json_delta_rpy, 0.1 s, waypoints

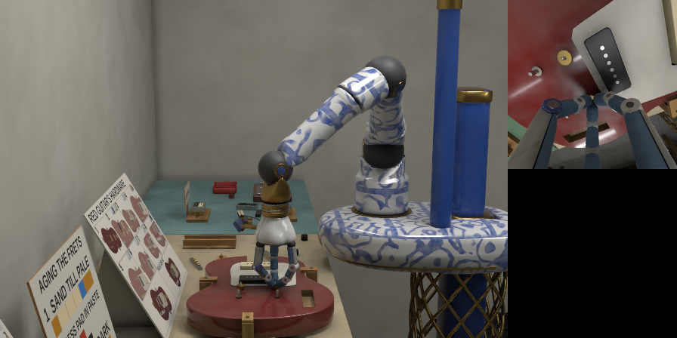R 353 378 70, 0 0 -100, -85 -53 0, 5, tips 0 -9 144, 10 5 145, -9 5 145. Base. Camera 387 1869 600, 1 -98 -19, -100 -1 -1

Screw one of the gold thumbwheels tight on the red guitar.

{"arm": {"position": {"x": 0.0, "y": 0.1, "z": 0.7}, "rotation": {"roll": -0.2, "pitch": 0.0, "yaw": 0.9}, "grip": 0.00, "thumb": {"thumb_x": 0.0, "thumb_y": -2.0, "thumb_z": 1.0}, "index": {"index_x": -2.0, "index_y": 0.0, "index_z": -1.0}, "middle": {"middle_x": 2.0, "middle_y": -1.0, "middle_z": -1.0}}, "base": {"forward": 0.3, "left": 0.6, "turn_left": 0.0}}
